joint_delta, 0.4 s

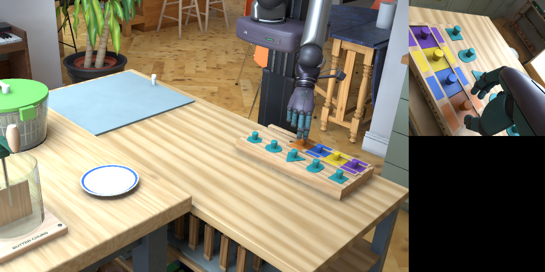R joints -73 56 -21 102 20 -9 14, 388 429 80, 1 0 -100, 86 51 1, 36, tips 15 21 124, 24 72 125, 6 72 125, -10 41 65, -21 39 59. Torso joints 846. Base. Camera 1577 1157 751, -64 -62 -46, -71 70 4

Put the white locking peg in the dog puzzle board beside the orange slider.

R540444477629525450529500t500500500i500500500m500500500r500500501l500500500 B500500500
